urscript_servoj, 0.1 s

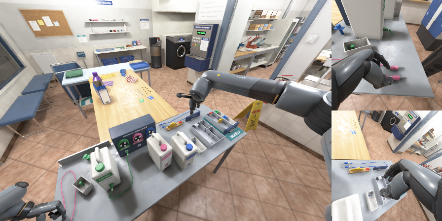R joints 88 57 -83 86 -114 67 -112, 657 -130 1267, 0 -1 -100, 97 -23 0, 34, tips 17 22 124, 26 72 124, 6 72 124, -13 40 67. L joints -9 69 -30 54 131 -75 -75, 178 532 924, -51 -40 -77, -78 59 21, 13, tips 17 -26 123, 25 -67 125, 6 -44 75, -13 -40 66. Torso joints 922. Base. Camera 136 4 1688, 77 3 -63, 4 -100 0
servoj([1.5373, 1.0008, -1.4422, 1.4954, -1.9896, 1.1688, -1.9614]) # right
rq_move(165) # right
set_thumb([0.017, 0.022, 0.124]) # right
set_index([0.026, 0.072, 0.124]) # right
set_middle([0.006, 0.072, 0.124]) # right
set_ring([-0.013, 0.040, 0.067]) # right
servoj([-0.1539, 1.1970, -0.5205, 0.9497, 2.2880, -1.3059, -1.3086]) # left
rq_move(220) # left
set_thumb([0.017, -0.026, 0.123]) # left
set_index([0.025, -0.067, 0.125]) # left
set_middle([0.006, -0.044, 0.075]) # left
set_ring([-0.013, -0.040, 0.066]) # left
set_torso([0.922])
set_base([0.000, 0.000, 0.0000])

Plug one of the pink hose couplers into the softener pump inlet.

servoj([1.5372, 0.9996, -1.4423, 1.4939, -1.9896, 1.1688, -1.9618]) # right
set_thumb([0.017, 0.021, 0.123]) # right
set_index([0.026, 0.073, 0.124]) # right
set_ring([-0.013, 0.040, 0.066]) # right
servoj([-0.1732, 1.1958, -0.5549, 0.9574, 2.3248, -1.2719, -1.3358]) # left
rq_move(218) # left
set_thumb([0.017, -0.025, 0.124]) # left
set_index([0.026, -0.067, 0.125]) # left
set_middle([0.006, -0.044, 0.074]) # left
set_base([0.000, 0.000, 0.0002])
